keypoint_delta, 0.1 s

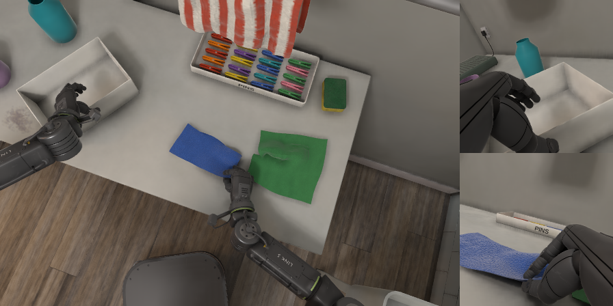R 0 949 182, -38 74 55, 34 -44 83, 0, tips 11 22 104, 16 31 101, 5 38 53, -9 36 47, -18 35 43. L -360 840 349, 24 89 38, 60 17 -78, 54, tips 13 -7 104, 18 -73 105, 3 -73 105, -11 -73 102, -23 -74 92. Camera 970, 1 97 24, 100 -1 0

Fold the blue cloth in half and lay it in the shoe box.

R500500500500500500500500500t503517495i502491495m500500500r500500500l500500500 L500509500502500497497499504t500500500i500500500m500500500r500500500l500499500
